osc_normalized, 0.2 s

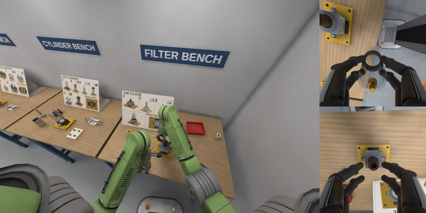R 455 -11 142, 0 -1 -100, 17 98 -1, 41, tips 18 -29 147, 18 29 147, -18 29 147, -18 -29 147. L 299 99 153, 1 -1 -100, -100 -1 -1, 32, tips 19 24 146, 18 -24 146, -18 -25 146, -18 23 146. Base. Camera 112 7 782, 70 5 -71, 7 -100 0

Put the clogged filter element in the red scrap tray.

[-0.013, 0.017, -0.007, 0.000, 0.000, 0.000, 0.34, 0.000, 0.000, 0.000, 0.000, 0.000, 0.000, 0.000, 0.000, 0.000, 0.000, 0.000, 0.000, -0.029, 0.024, -0.008, 0.000, 0.000, 0.000, 0.73, 0.000, 0.000, 0.000, 0.000, 0.000, 0.000, 0.000, 0.000, 0.000, 0.000, 0.000, 0.000, 0.000, 0.000, 0.000]
